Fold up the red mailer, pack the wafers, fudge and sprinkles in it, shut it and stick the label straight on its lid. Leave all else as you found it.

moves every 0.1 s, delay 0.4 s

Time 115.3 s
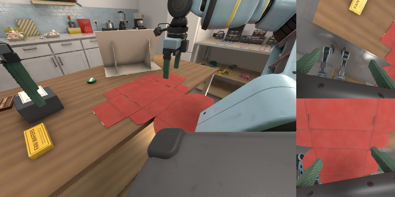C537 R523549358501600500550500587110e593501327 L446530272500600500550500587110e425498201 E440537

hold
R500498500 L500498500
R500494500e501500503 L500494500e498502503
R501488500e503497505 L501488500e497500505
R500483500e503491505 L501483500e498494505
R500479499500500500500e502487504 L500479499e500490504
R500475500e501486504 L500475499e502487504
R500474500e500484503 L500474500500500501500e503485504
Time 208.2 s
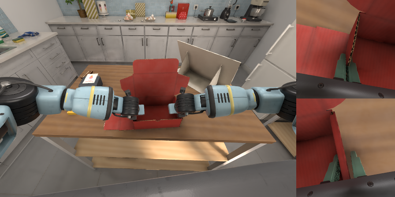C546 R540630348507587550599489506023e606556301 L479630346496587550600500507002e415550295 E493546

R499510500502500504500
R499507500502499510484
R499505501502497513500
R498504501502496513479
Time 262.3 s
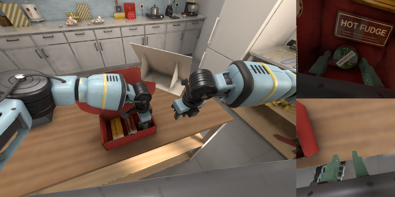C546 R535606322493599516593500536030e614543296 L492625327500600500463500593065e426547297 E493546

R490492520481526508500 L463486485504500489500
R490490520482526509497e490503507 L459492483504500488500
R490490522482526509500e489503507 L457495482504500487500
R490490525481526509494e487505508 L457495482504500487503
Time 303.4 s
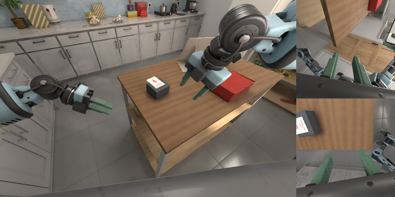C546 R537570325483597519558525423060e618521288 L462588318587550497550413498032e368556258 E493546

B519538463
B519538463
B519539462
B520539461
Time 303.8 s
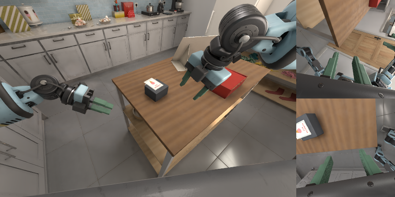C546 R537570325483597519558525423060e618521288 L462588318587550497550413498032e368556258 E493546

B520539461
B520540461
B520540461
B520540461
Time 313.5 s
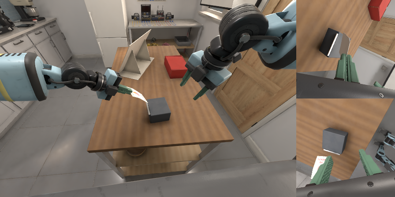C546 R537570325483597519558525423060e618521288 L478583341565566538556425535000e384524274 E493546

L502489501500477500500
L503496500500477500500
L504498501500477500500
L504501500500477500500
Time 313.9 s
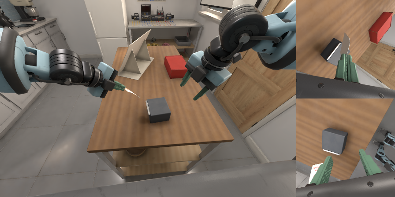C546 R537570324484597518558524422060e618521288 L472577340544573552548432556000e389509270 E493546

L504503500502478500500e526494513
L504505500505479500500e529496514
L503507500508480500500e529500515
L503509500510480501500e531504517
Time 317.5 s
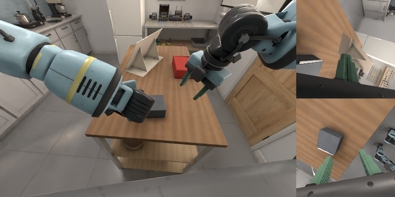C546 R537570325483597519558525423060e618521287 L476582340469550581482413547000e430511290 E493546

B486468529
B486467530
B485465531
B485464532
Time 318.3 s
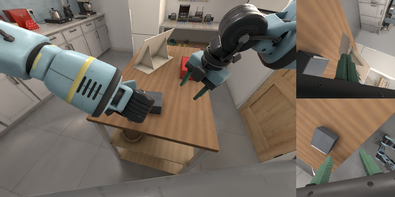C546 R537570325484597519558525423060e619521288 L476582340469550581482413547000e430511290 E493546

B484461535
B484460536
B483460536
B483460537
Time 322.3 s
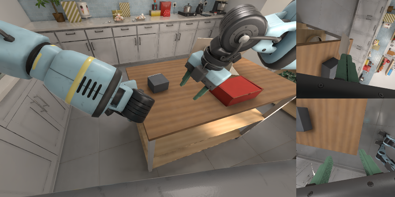C546 R537570325483597519558525423060e618521288 L476582340469550581482413547000e429511289 E493546

B494487511
B495489510
B496491509
B497492507
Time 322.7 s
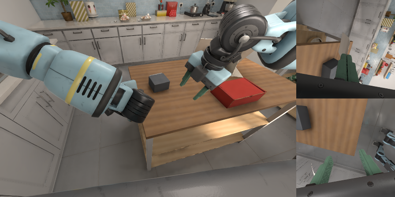C546 R537570325483597519558525423060e618521288 L476582340469550581482413547000e429511290 E493546

B497494506
B498495504
B498497503
hold
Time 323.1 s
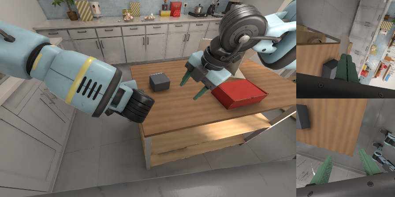C546 R537570325483597519558525423060e618521288 L476582340469550581482413547000e429511290 E493546

B500499500
B501497499
B501495499
B501493499
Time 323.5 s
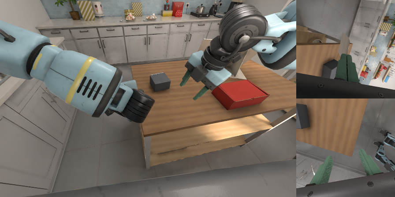C546 R537570325483597519558525423060e618521288 L476582340469550581482413547000e429511290 E493546

B501490499
B501488499
B502486498
B502484498
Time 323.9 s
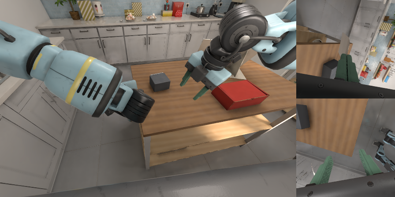C546 R537570325483597519558525423060e619521288 L476582340469550581482413547000e430511290 E493546

B502481498
B503479497
B503478497
B503476497
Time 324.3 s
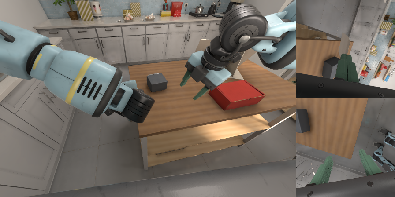C546 R537570325483597519558525423060e619521288 L476582340469550581482413547000e430511290 E493546

B503474497
B504473496
B504471496
B504469496
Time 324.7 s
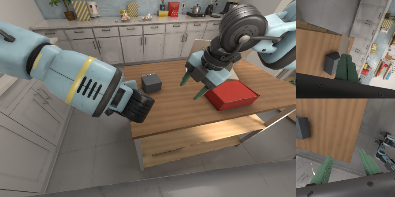C546 R537570325483597519558525423060e618521288 L476582340469550581482413547000e430511290 E493546

B504468496
B504467495
B504465495
B504464495
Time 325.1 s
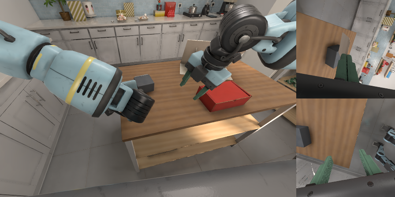C546 R537570325483597519558525423060e619521288 L476582340469550581482413547000e430511290 E493546

B505463495
B505463495
B505462495
B505461495
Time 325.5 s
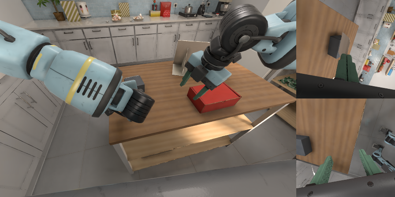C546 R537570325483597519558525423060e619521288 L476582340469550581482413547000e430511290 E493546

B505460495
B505460495
B505460495
B505460495
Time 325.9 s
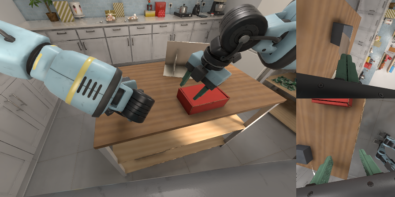C546 R537570325483597519558525423060e619521288 L476582340469550581482413547000e430511290 E493546

B505460494
B505461494
B505461495
B505461495
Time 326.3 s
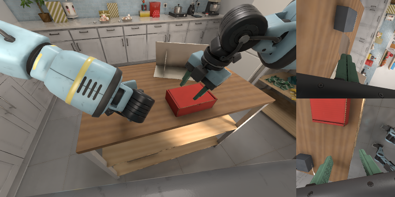C546 R537570325483597519558525423060e618521288 L476582340469550581482413547000e430511290 E493546

B505461495
B505462495
B504463495
B504464495
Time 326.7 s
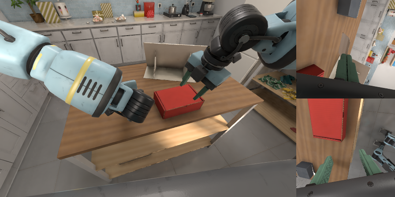C546 R537570325483597519558525423060e618521288 L476582340469550581482413547000e430511290 E493546

B504466495
B505467496
B505468496
B504469496
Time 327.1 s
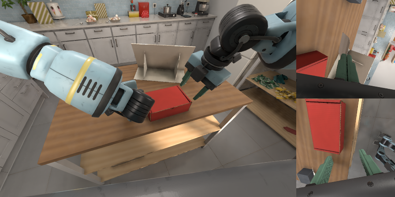C546 R537570325483597519558525423060e618521287 L476582340469550581482413547000e429511290 E493546

B503470496
B503472496
B503474496
B503476497
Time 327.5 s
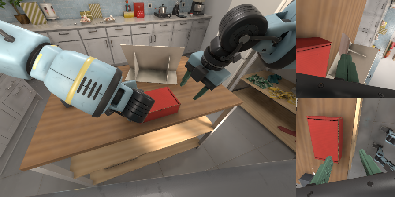C546 R537570325483597519558525423060e618521288 L476582340469550581482413547000e430511290 E493546

B503477497
B503479497
B503481498
B502484498
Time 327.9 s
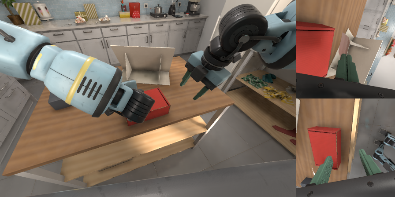C546 R537570325483597519558525423060e618521288 L476582340469550581482413547000e429511290 E493546

B502486498
B502488498
B501490499
B501492499
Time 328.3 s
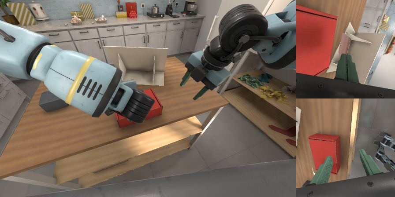C546 R537570325483597519558525423060e618521288 L476582340469550581482413547000e429511290 E493546

B501494499
hold
hold
hold
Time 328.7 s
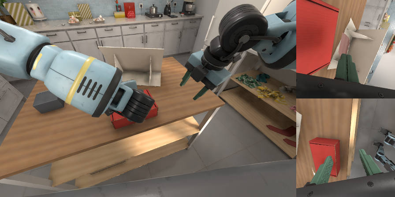C546 R537570325483597519558525423060e619521288 L476582340469550581482413547000e430511290 E493546

L499511508500499500500
L499522515
L500528513496499499500
L500526506491500497500
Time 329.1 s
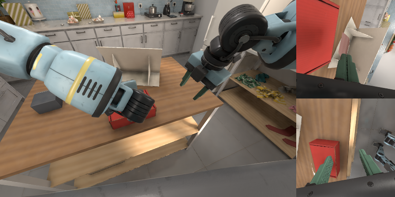C546 R537570325483597519558525423060e618521288 L476582340469550581482413547000e429511290 E493546

L500523500485500494500
L500520498481500492500
L501515498479500491500
L500512500478500491500
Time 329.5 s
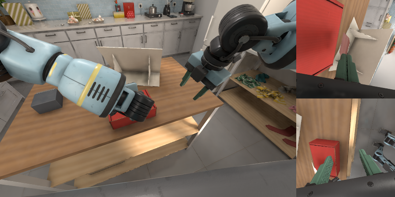C546 R537570325483597519558525423060e618521288 L475590345468552579481415548000e431517292 E493546

L500509501477500491500
L499509501477500491500e488509500
L499507501478500491500
L500506501480501492540
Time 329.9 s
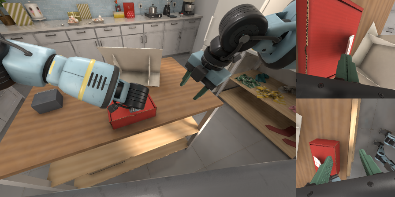C546 R537570325483597519558525423060e618521288 L476598345474571565474430566000e424521293 E493546

L500504500487501495540
L500502500496500498540
L500500500500500500540
L500500500500500500536
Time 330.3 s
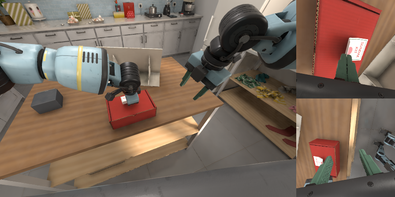C546 R537570325483597519558525423060e618521288 L475602345485592537466460585000e419526293 E493546

hold
L500500500
hold
L500501500
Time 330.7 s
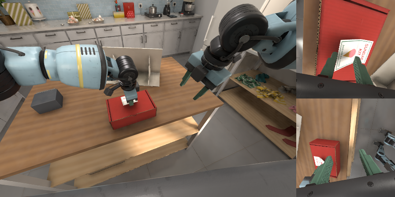C546 R537570325483597519558525423060e618521288 L475604345492597522465476590044e418529293 E493546

L500507500495500498500
L500514500490500496500
L499517500487500496500
L500517500487500495500
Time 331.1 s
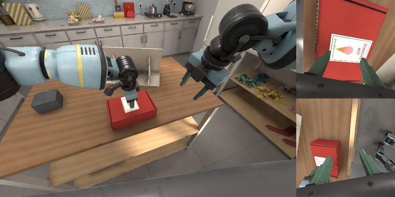C546 R537570325483597519558525423060e618521288 L476604345492597522464476590066e418529293 E493546

L501517500487500495500
L500515499488500496500
L500509500493500497500
hold
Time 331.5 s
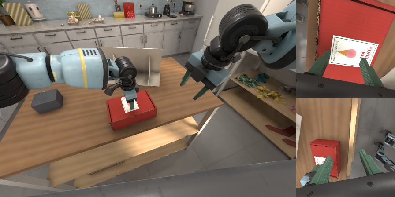C546 R537570325483597519558525423060e618521288 L475609345496599510464490593066e419534294 E493546

hold
L500508499
hold
L500508499498500499509
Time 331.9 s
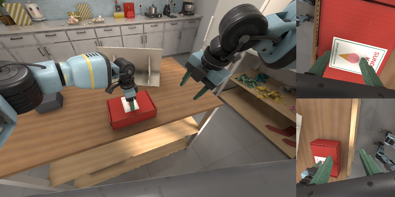C546 R537570325483597519558525423060e618521288 L476613346502600495463506593066e421541296 E493546

L501507497
L501507495498500500516
L501506494
L501504495499500500500
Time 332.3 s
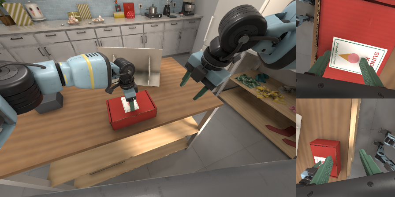C546 R537570325483597519558525423060e618521288 L476613346502600495463505593066e421541296 E493546

L501494495501500500500
L500484498504500501476
L495484511504500501500
L491495522501500501460
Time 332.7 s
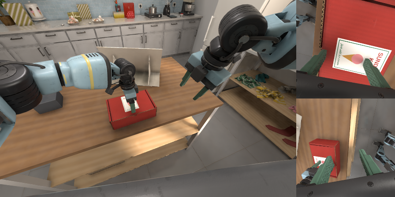C546 R537570325483597519558525423060e618521288 L476613344502600496463505593084e420540296 E493546

L489502528
L490503528
L493507517
L498512505
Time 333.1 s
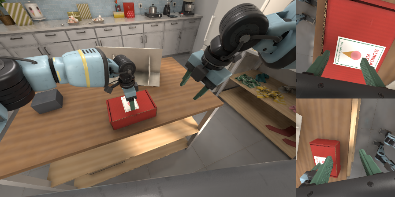C546 R537569325483597519558525423060e618521288 L476608345500600501463499593062e419537295 E493546

L500514500
L500511500
L500496500
L501485498500500500489
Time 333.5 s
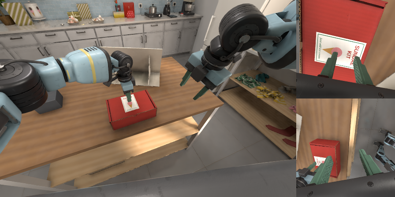C546 R537570325483597519558525423060e618521287 L471610355500600500463500593037e424541296 E493546

L505485488
L509494476500500500481e489487497
L511499471
L511501472
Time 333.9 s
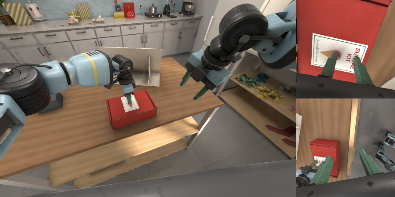C546 R537570325483597519558525423060e618521288 L471613355500600500463500593037e424542297 E493546

L507506482
L502512494
L500515500
L500514500
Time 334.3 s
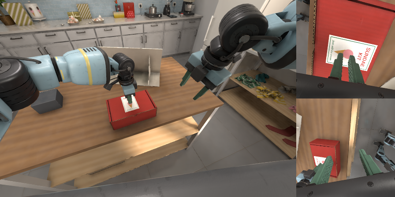C546 R537570325483597519558525423060e618521288 L475608347500600501463499593014e420537295 E493546

L500508500
hold
hold
hold
